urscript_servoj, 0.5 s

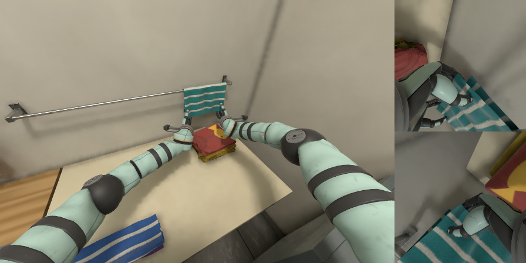R joints 99 35 -119 46 -13 -33 -19, 849 -207 927, 86 10 50, 50 6 -87, 33, tips 13 16 105, 18 62 106, 3 62 105. L joints 80 12 -56 49 -13 -42 -82, 789 -28 926, 84 -19 50, -49 11 87, 34, tips 13 -16 105, 17 -62 106, 4 -62 105. Torso joints 161. Base. Head -6 26. Camera 212 -10 1284, 77 -9 -64, -10 -100 2
servoj([1.7229, 0.6076, -2.0720, 0.8085, -0.2318, -0.5713, -0.3371]) # right
rq_move(150) # right
set_thumb([0.013, 0.016, 0.105]) # right
set_index([0.018, 0.062, 0.106]) # right
set_middle([0.003, 0.062, 0.105]) # right
servoj([1.3907, 0.2131, -0.9792, 0.8626, -0.2235, -0.7284, -1.4388]) # left
rq_move(148) # left
set_thumb([0.013, -0.016, 0.105]) # left
set_index([0.017, -0.062, 0.106]) # left
set_middle([0.004, -0.062, 0.105]) # left
set_torso([0.161])
set_base([0.000, 0.000, 0.0000])
set_head([-0.0998, 0.4510])

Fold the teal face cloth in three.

servoj([1.7183, 0.6069, -2.0695, 0.8069, -0.2368, -0.5736, -0.3339]) # right
rq_move(208) # right
set_thumb([0.013, 0.025, 0.105]) # right
set_index([0.018, 0.050, 0.106]) # right
set_middle([0.003, 0.052, 0.105]) # right
servoj([1.3879, 0.2041, -0.9800, 0.8522, -0.2417, -0.7259, -1.4261]) # left
rq_move(204) # left
set_thumb([0.013, -0.024, 0.105]) # left
set_index([0.017, -0.051, 0.106]) # left
set_middle([0.004, -0.053, 0.105]) # left
